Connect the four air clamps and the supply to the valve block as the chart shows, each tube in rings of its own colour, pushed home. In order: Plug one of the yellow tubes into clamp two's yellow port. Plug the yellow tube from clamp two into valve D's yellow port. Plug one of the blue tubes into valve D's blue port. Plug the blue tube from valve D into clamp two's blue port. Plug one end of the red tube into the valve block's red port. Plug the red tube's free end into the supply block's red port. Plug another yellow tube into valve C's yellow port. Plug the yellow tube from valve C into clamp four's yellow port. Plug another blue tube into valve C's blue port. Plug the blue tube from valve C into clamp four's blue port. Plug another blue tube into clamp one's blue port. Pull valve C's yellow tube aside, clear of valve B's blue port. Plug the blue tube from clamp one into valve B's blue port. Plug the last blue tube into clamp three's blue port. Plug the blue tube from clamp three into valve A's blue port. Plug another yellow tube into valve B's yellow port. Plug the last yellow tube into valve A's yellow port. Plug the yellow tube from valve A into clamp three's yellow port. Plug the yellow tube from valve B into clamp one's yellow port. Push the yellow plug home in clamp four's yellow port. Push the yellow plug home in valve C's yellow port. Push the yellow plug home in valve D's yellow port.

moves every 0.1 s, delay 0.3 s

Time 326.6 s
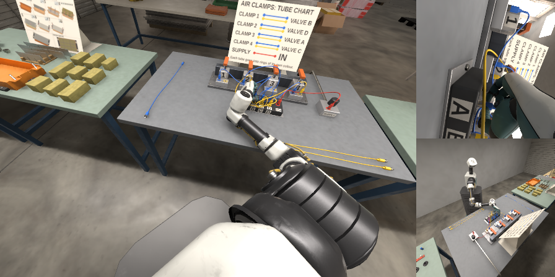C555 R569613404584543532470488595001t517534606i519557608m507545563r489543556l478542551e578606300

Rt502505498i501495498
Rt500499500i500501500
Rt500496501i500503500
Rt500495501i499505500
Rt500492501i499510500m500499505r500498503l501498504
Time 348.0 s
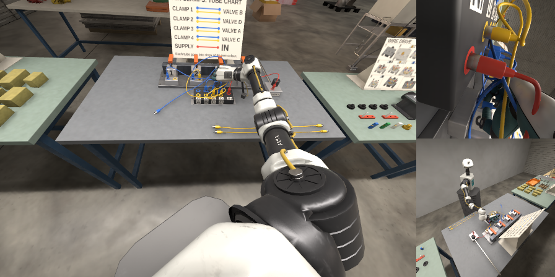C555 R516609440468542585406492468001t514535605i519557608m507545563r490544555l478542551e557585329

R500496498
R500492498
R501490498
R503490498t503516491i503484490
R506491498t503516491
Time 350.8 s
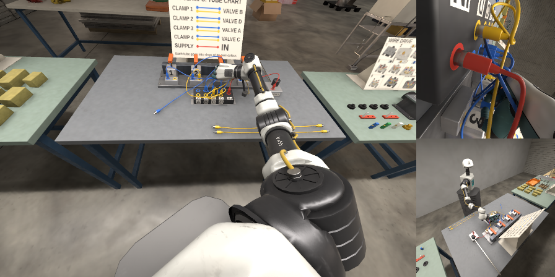C555 R517607439469542585405495468002t516534606i518556608m507545563r490544555l477542551e559586327

R500510498t504513493i503487492
R501512498t504515493i502485491
R502512498t505516491i499483489
R500510498t505518490i503482488
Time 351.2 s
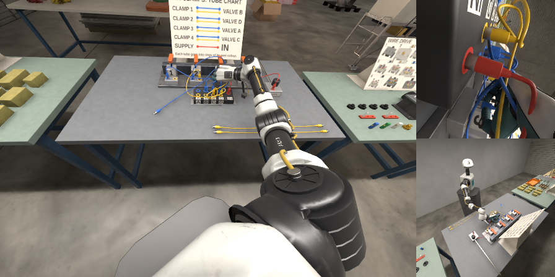C555 R516609439469542585405495468002t515535606i520557609m507545563r490544555l477542551e558586328

Rt506520488i505480486
R500509498
hold
hold
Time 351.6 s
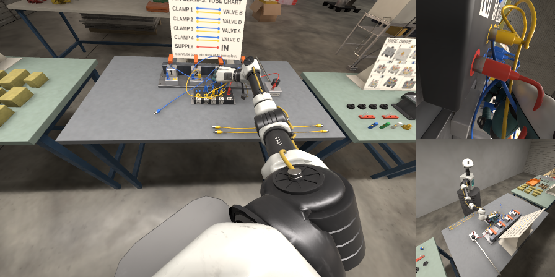C555 R517610440469542585405495468001t514535606i518557609m507545563r490544555l478542551e557586328

R500502498
R500496498
R500493498
R499492498
R497492497t504518490i504482488
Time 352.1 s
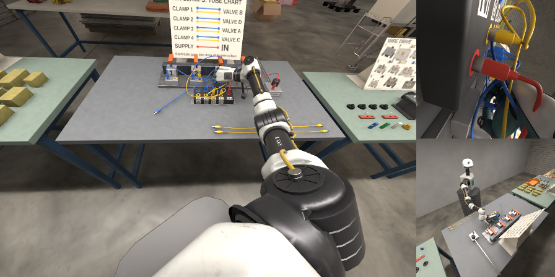C555 R517610439469543585405495468001t514535606i518557609m507545563r490544555l478542551e557586328

R495493496t503516492i503484490
R491494496t504518490i504483489
R488496496t504520488i504481487
R485498495t505521487i504481486
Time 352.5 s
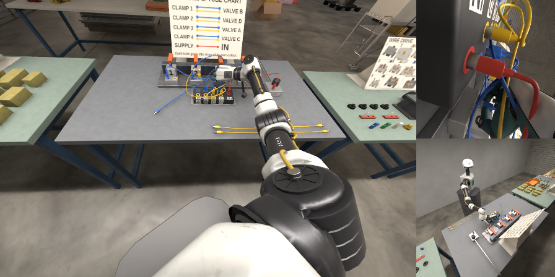C555 R516609439469542585405495468001t516535606i519556609m507545563r490544555l478542551e558586327

R486499495t505519488i504482487
R488500494t504516491i503485490
R491501495t505518489i504483488
R493501496t504520488i504481486
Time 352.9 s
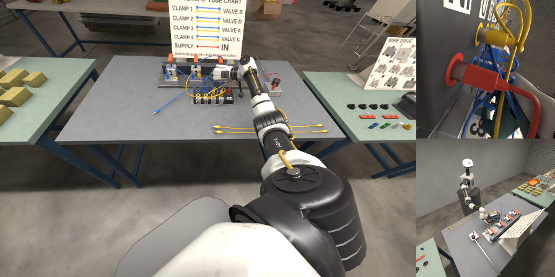C555 R512608438469542585405495468001t515534606i518556609m507545563r490544555l478542551e557588327

R496501497t504519489i504482487
R499498497t504517490i504484489
R502495498t503513493i502487492m500500499l500500499
R506494499t503510495i502490494
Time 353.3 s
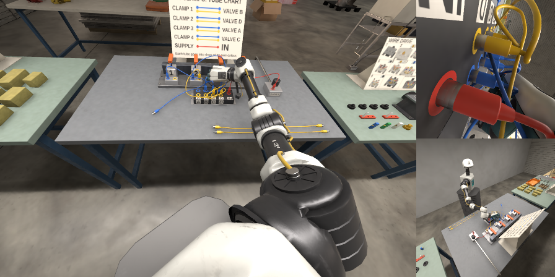C555 R508609437469542585405495468001t516535606i519556609m507545563r490544555l478542551e556590326

R510495500
R514497501l501500501
R516497502
R514496501
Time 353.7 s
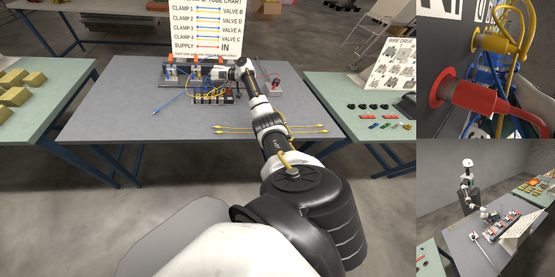C555 R510608437469542585405495468002t516534606i519556609m507545562r490544555l478542550e557589326

R510497500m500500501
R506497499
hold
hold
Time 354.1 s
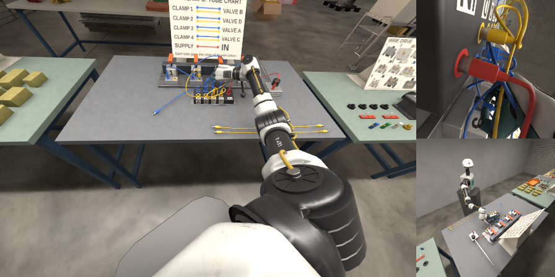C555 R516608439469542585405495468002t516534606i518556609m507545562r490544555l478542551e558587327

hold
hold
hold
R499500498
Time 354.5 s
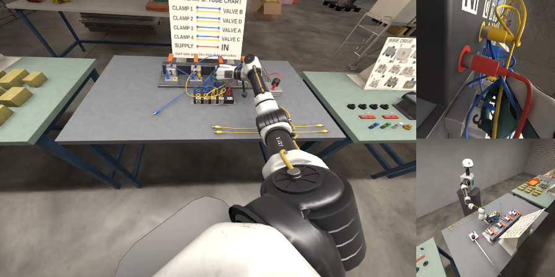C555 R517608439469542585405495468002t516534606i518556609m507545563r490544555l478542551e559586327

R499503498
R500505498
R500508498t502512495i502488493
R500510498t503514494i503487492r500499500
R501512498t503515492i501484490
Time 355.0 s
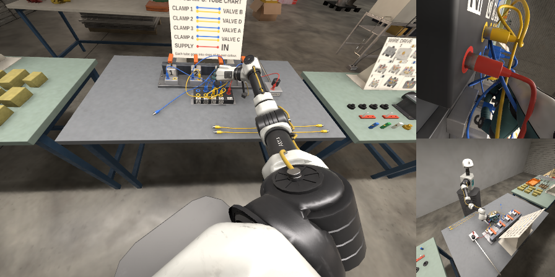C555 R517609439469542585405495468002t516534606i518556609m507545563r490544555l478542551e558586327

Rt505517490i499483488
Rt506519489i503481487
Rt507520488i504480485
hold
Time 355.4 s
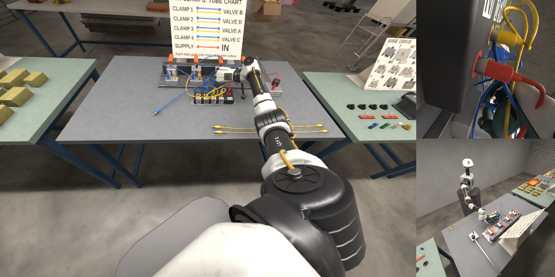C555 R517611440469542585405495468001t513535606i519557609m507545563r490543556l478542551e558586328

hold
R500505498t506520488
hold
R500504498
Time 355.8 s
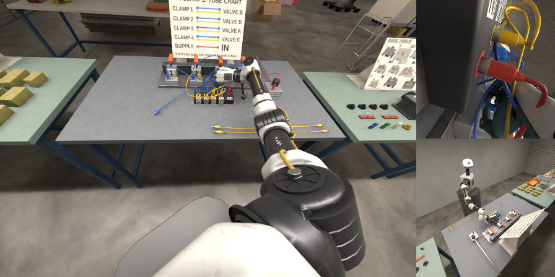C555 R517611439469542585405495468001t514535606i518557609m507545563r490543556l478542551e557586328

hold
hold
hold
hold
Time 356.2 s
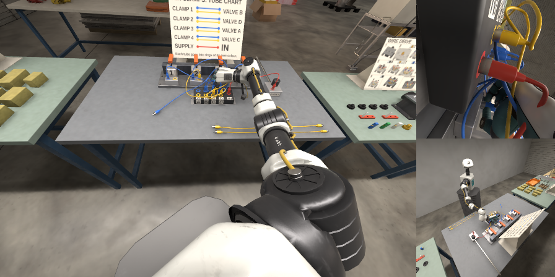C555 R517611439469542585405495468001t514535606i518557609m507545563r490543556l478542551e557586328

hold
hold
hold
hold
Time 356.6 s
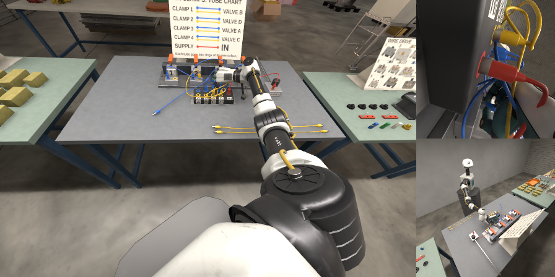C555 R517611439469542585405495468001t514535606i518557609m507545563r490543556l478542551e557586328

hold
hold
hold
hold
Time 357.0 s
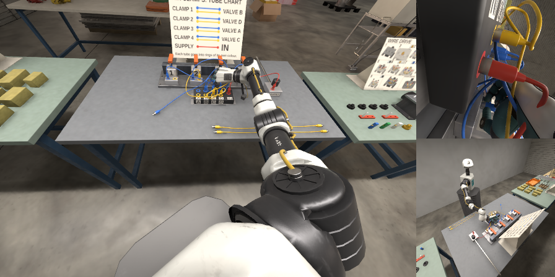C555 R517612439469542585405495468001t514535606i518557609m507545563r490543556l478542551e557586328

hold
hold
hold
R501504498
R501505499
